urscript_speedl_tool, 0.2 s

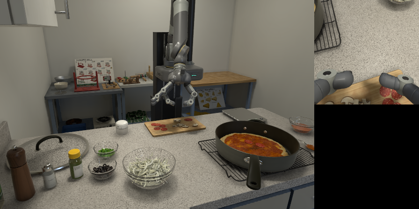R 106 344 983, -4 84 -54, -100 -3 2, 38, tips 0 -32 158, 30 125 157, 0 29 160, -30 124 157. Base. Camera 1415, 0 33 94, 100 0 0

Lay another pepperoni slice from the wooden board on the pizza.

speedl(in_tool([-0.133, 0.182, -0.032, -0.09, -0.75, 0.23]), a=5)
rq_move(192)
set_thumb([0.000, 0.000, 0.000])
set_index([0.000, 0.000, 0.000])
set_middle([0.000, 0.000, 0.000])
set_ring([0.000, 0.000, 0.000])
set_base([0.000, 0.000, 0.00])
